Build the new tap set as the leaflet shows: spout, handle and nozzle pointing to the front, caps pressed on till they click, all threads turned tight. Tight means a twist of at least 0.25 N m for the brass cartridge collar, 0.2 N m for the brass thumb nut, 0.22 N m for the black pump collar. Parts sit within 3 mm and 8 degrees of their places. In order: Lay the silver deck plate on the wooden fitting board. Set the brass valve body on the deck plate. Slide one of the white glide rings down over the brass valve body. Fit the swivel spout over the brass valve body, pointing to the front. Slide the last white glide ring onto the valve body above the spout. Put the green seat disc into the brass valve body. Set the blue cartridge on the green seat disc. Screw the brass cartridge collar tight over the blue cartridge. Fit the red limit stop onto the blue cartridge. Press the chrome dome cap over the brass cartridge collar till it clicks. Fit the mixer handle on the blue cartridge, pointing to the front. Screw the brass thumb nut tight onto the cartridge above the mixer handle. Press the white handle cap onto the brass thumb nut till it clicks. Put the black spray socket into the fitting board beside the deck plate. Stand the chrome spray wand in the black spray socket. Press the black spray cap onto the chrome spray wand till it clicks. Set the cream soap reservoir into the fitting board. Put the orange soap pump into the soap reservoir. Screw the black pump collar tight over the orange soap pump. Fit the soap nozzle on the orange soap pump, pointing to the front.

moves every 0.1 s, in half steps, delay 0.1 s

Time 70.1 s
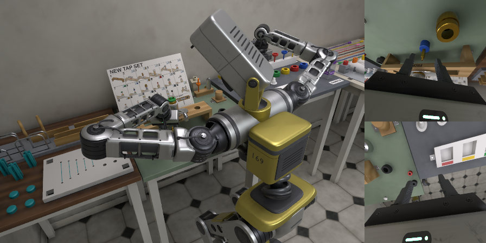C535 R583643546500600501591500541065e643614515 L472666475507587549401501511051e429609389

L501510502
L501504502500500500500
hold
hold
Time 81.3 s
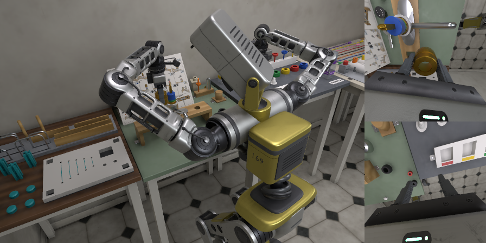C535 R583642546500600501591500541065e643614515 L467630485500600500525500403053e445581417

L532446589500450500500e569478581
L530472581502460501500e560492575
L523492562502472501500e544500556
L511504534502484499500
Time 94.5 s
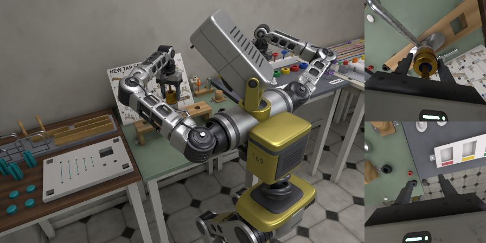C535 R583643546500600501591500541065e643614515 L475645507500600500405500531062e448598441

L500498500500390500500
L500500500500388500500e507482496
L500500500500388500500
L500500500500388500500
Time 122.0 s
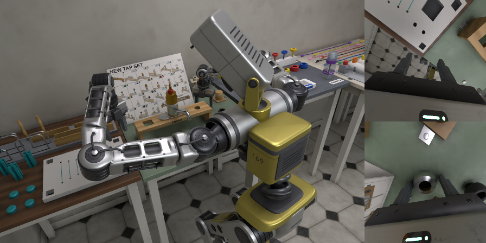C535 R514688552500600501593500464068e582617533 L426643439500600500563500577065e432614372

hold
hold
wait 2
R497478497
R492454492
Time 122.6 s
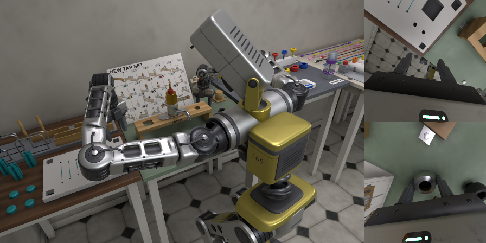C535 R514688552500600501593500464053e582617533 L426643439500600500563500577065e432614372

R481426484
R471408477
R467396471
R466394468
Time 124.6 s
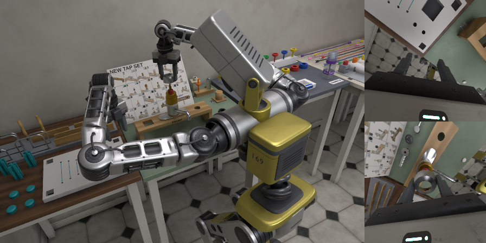C535 R474621507500600501593500464053e542589499 L426643439500600500563500577065e432614372

hold
R500516500
R500534500
R501550502
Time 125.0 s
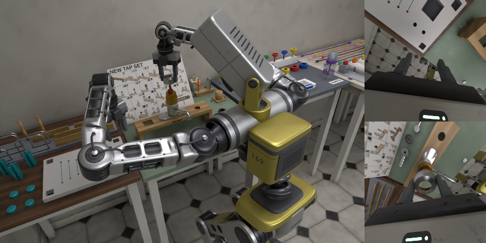C535 R475623507500600501593500464053e543589500 L426643439500600500563500577065e432614372

R500556500e513512525
R500550500
R500536500
R500528500
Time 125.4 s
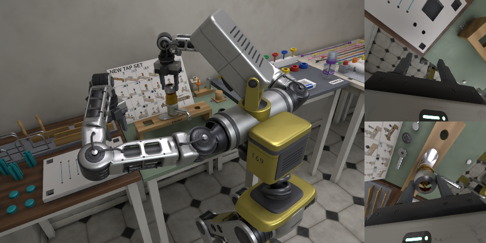C535 R474634507500600501593500464053e545592505 L426643439500600500563500577065e432614372

R502524499
R500520500
R500516500
R500514500
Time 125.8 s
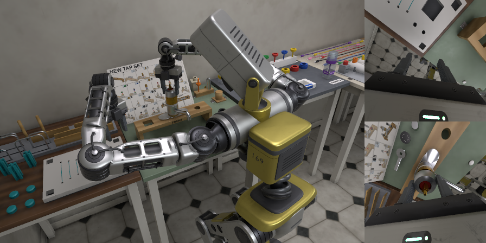C535 R475639507500600501593500464053e546594507 L426643439500600500563500577065e432614372

R500512500
R500510500
R500514500
R500518500
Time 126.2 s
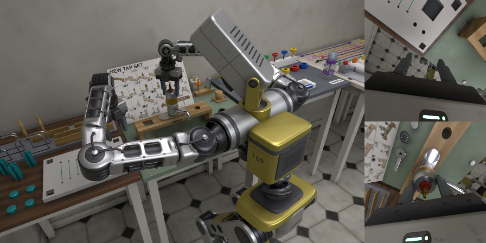C535 R475640507500600501593501464053e546594508 L426643439500600500563500577065e432614372

R500522500
R500526500
R500528500
hold
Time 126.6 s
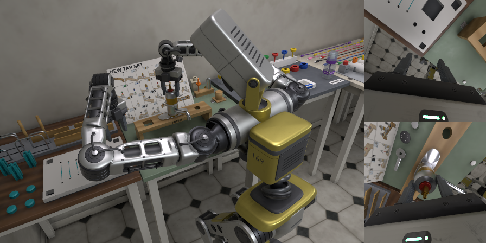C535 R475641507499600501593501464054e546595508 L426643439500600500563500577065e432614372

hold
hold
R500512500
R500502500500500500500
R500500500
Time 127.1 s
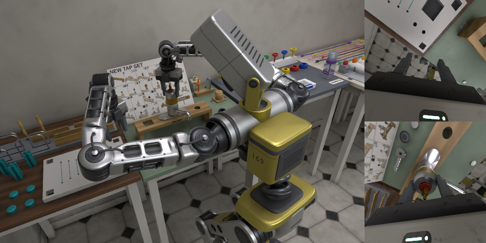C535 R475641507499600501593501464053e546595508 L426643439500600500563500577065e432614372

R500500500500500500512
hold
hold
hold
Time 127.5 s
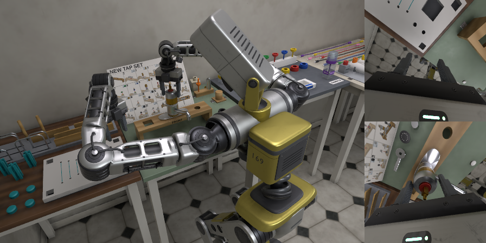C535 R475641507499600501593501464065e547595509 L426643439500600500563500577065e432614372

R500496500
R500480500
R500460500
R499444498
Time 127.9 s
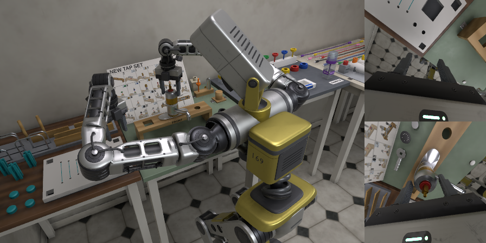C535 R475638507499600501593501464065e547594508 L426643439500600500563500577065e432614372

R500438500
R505436503
R512438507
R535438522
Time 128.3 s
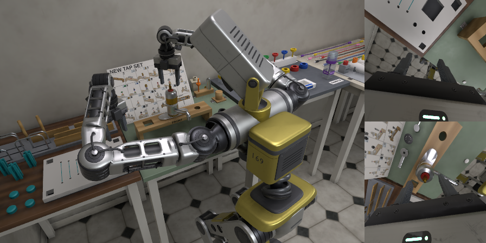C535 R475625507499600501593501464065e545590504 L426643439500600500563500577065e432614372

R555444535
R556466539498500499500
R541492530
R521508515
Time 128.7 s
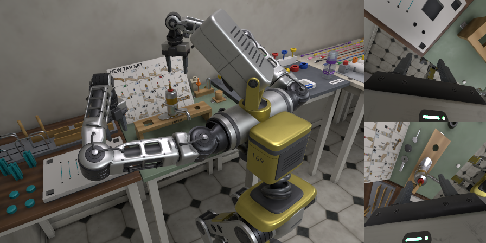C535 R485615514499600500593500464065e552585506 L426643439500600500563500577065e432614372

R508512506
hold
hold
hold
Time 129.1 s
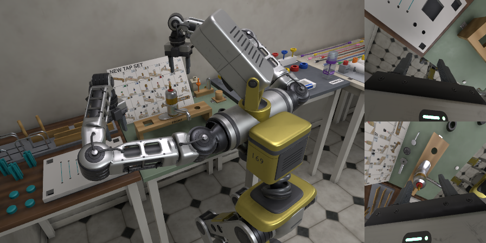C535 R487617516500600500593500464065e555585509 L426643439500600500563500577065e432614372

hold
B500500503
B500500512
B501500525
R498500499 B501500538
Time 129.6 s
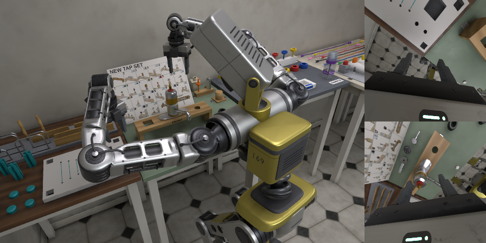C535 R485617514500600500594500466065e554585509 L425643436500600500562500579065e433614370

R498500499 B502500549
L499500496 B502500559
R499500498 B502500567
B502500573
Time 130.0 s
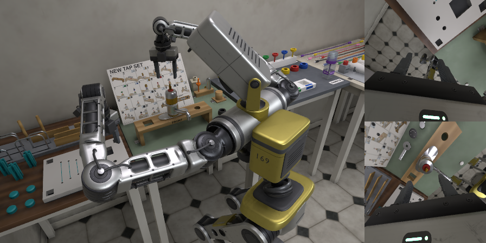C535 R470617503500600500598500481065e541585509 L424643416500600500549500587065e440614354

R499500498 B503500576
B503500577
B502500575
B502501572
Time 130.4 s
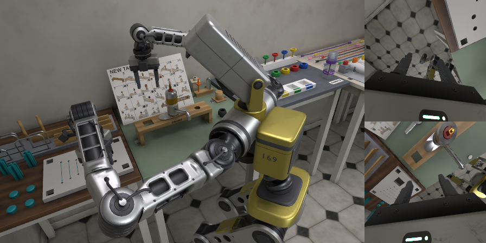C535 R452617482500600500600500504065e520585504 L427643388500600500528500596065e457614331

B502501566
B502500557
B502500547
L501500502 B501500536
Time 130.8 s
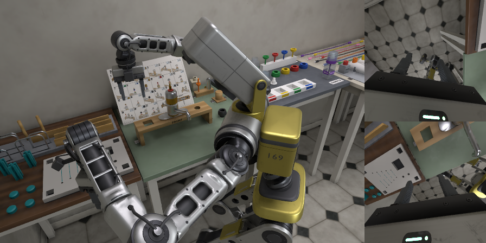C535 R442617462500600500597500523065e503585496 L434643364500600500509500600065e475614314

B501500523
R501500502 L499500502 B500500510
R501500504
hold
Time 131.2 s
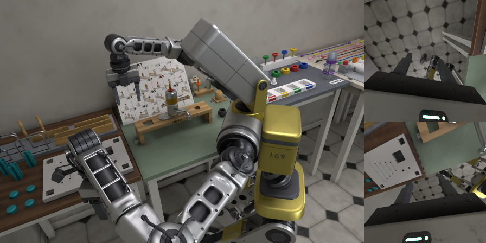C535 R439617456500600500596500528065e497585492 L437643358500600500503500600065e483614309

hold
hold
R504510522500506500500
R508522545500512500497
R512540574500520500500
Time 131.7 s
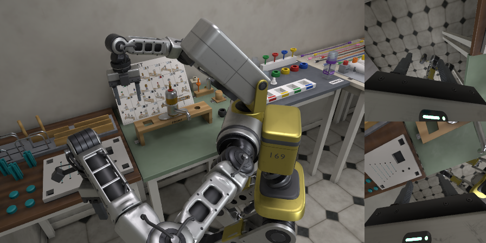C535 R440618457500600500596500527065e498586494 L437643358500600500503500600065e483614309

R512552590500524500500
R514560598500528500500
R514562598500530500500
R512562598500528500500
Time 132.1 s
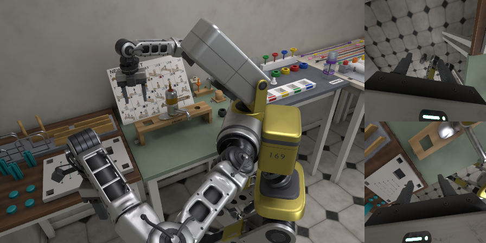C535 R442628475500600500600500510062e503590511 L437643358500600500503500600065e483614309

R512562598499528498496
R512562598501528498500e535526555
R513564596502528499496e536526550
R517566593500528500500e538532550
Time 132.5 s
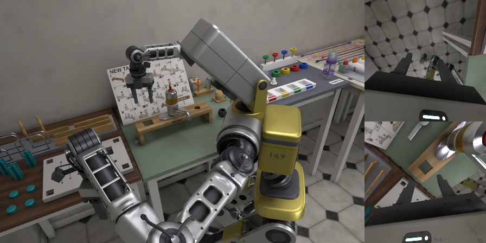C535 R445642496500600500599500488058e510597526 L437643358500600500503500600065e483614309

R521572592500530500500e540534547
R527574586500530500500
R532576580502528499500
R533578576502528499500
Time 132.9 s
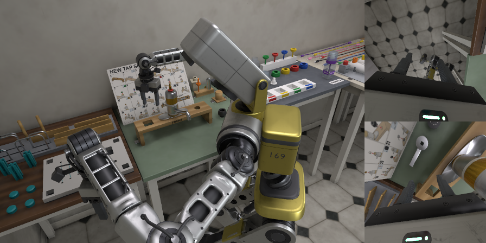C535 R449657516500600500594500467057e519604536 L437643358500600500503500600065e483614309

R533578570500526500500
R528566557500522500500
R519550538501516502500
R507530519501508502500
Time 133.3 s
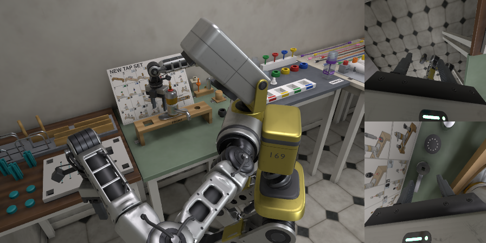C535 R456673531501600500586499450057e527611543 L437643358500600500503500600065e483614309

R502516508500504500500
R501506502
hold
hold
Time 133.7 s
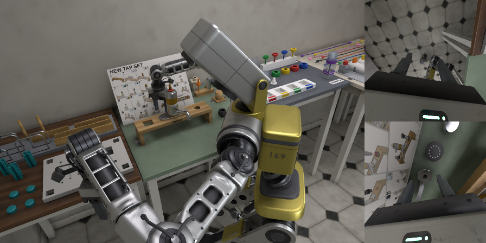C535 R457677533500600500584500446057e528613544 L437643358500600500503500600065e483614309

R498518499
R497536497
R498546499
R500542500
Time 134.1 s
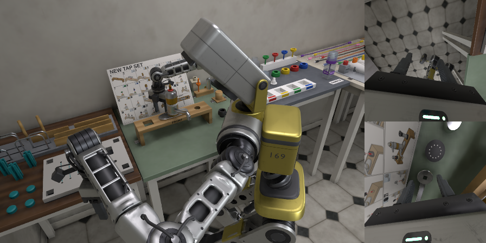C535 R457681533500600500584500446057e528615543 L437643358500600500503500600065e483614309

R500534500
R500522500
R500512500e499494498
Re498496499
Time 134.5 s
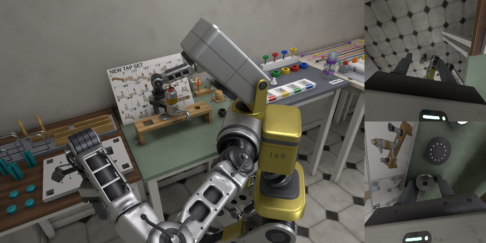C535 R457688533500600500584500446057e527618543 L437643358500600500503500600065e483614309

hold
hold
hold
R500500500502500499480
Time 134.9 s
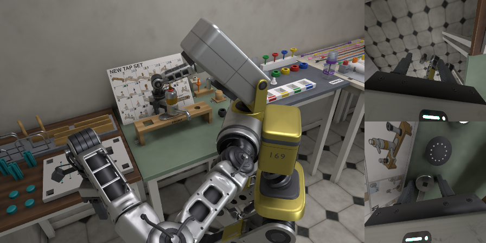C535 R457689533500600500584500446057e526617543 L437643358500600500503500600065e483614309

hold
R500500500500500500500
hold
hold
hold
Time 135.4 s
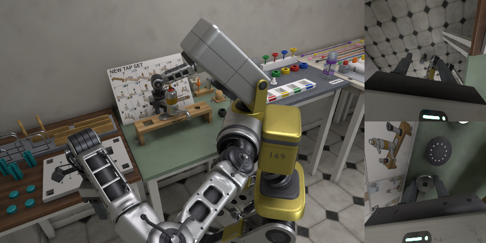C535 R457689533500600501584500446043e526617543 L437643358500600500503500600065e483614309

R501478498500492500500
R504454493500482500500
R508426485500466500500
R511406478500450500500
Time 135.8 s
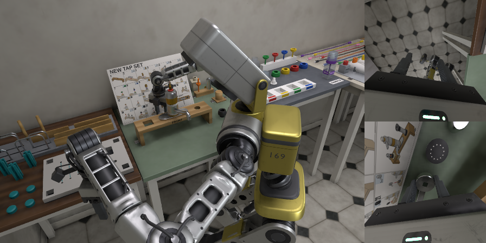C535 R458683532500600501589500454043e527615543 L437643358500600500503500600065e483614309

R512394476500442500500
R514390475500440500500e515456496
R513390480500440500500
R513390480499438498500
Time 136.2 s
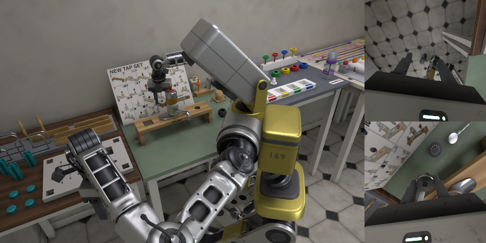C535 R461660527499600501600501495043e531608543 L437643358500600500503500600065e483614309

R513390480499438498500
R513390478500440500500
R518392474500440500500
R524400467499440498500e502458483
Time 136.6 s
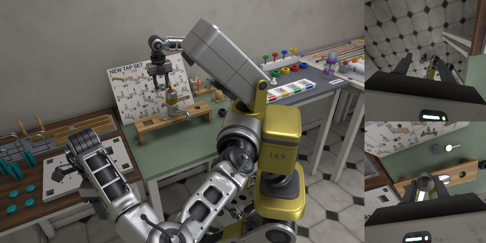C535 R463636523499600500592501540043e531600541 L437643358500600500503500600065e483614309

R536418451500440500500e514452484
R545440438500444500500e525454485
R543468443500454500500e524466489
R532492456499468498500e515484496
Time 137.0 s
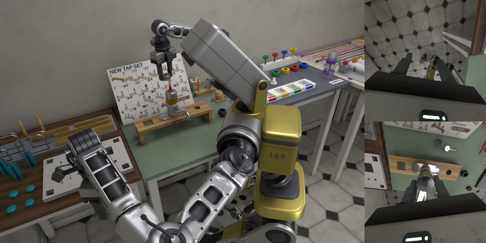C535 R472620512499600500567500574043e534591538 L437643358500600500503500600065e483614309

R518506474499482498500
R506510490
hold
hold
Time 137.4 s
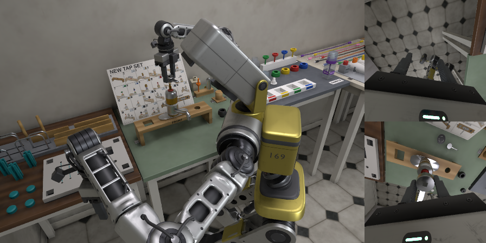C535 R475621507500600500558500582043e536589538 L437643358500600500503500600065e483614309

R500500500
hold
R500502500500502500500
R498508501500512500500
R498514501500522500500
R498522501498518501500
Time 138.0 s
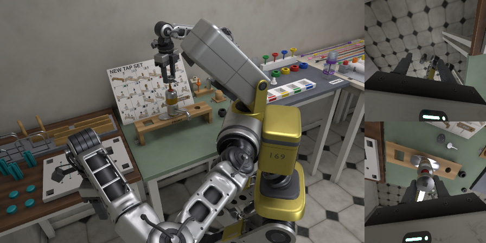C535 R475622507500600500561500579043e536589538 L437643358500600500503500600065e483614309

R499528498
R500524500500502500500
R500518500
R500520500
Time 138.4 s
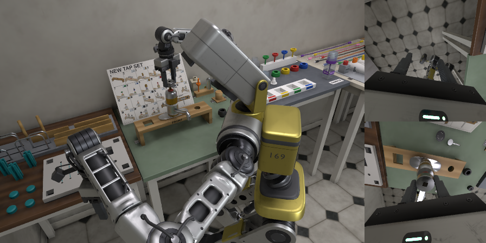C535 R475627507500600500567500574043e537591539 L437643358500600500503500600065e483614309

R500522500
R500520500
R500514500
R500508500
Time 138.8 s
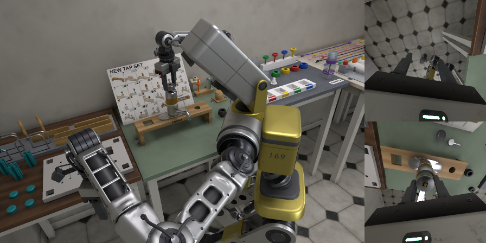C535 R474632507500600500567500574043e537593540 L437643358500600500503500600065e483614309

hold
hold
R500504500500500500511
hold
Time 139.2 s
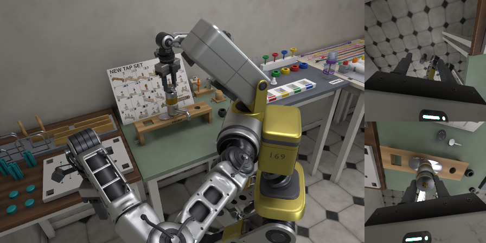C535 R474632507499600500567500574043e537593540 L437643358500600500503500600065e483614309

hold
hold
R502486499e503488495
R500466500
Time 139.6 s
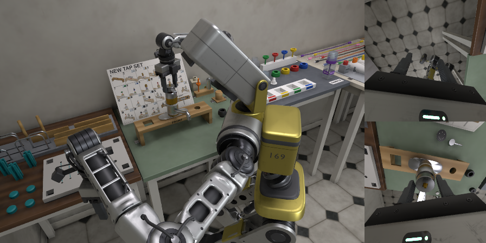C535 R474633507499600500567500574054e537594540 L437643358500600500503500600065e483614309

R499450511500504500500
R500450531500510500500
R505464563500518500497
R511484594500526500500
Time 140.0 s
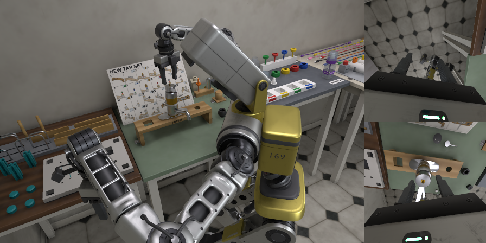C535 R475623511499600500571500570054e537590539 L437643358500600500503500600065e483614309

R520504613500530500496e539522523
R527520615500532500500e544526523
R533528613500532500500e546532523
R536536610502532499500e543536522
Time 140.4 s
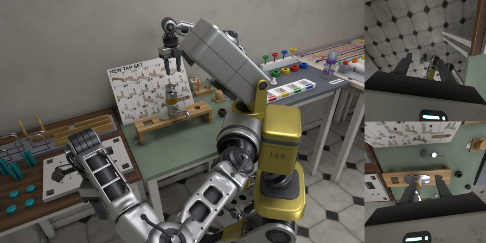C535 R479625535499600499585501553049e545595543 L437643358500600500503500600065e483614309

R541540607502532499496e543536520
R544544602502532499500e542536516
R546546602500532500500e539534512
R547546599500530500500
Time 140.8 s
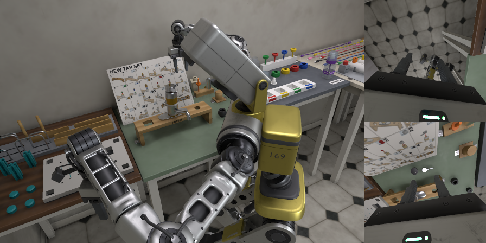C535 R488634558500600500595500531045e554602547 L437643358500600500503500600065e483614309

R551546598502530499496
R553550596502532499500
R555550595502532499500
R557550595500532500500
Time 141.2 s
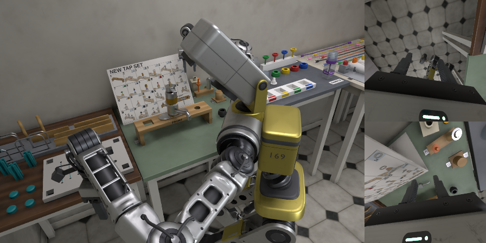C535 R499644579500600500600500508041e561610549 L437643358500600500503500600065e483614309

R558550592500532500500
R559550590502532499500
R546540570502524499500
R522520535502512499500
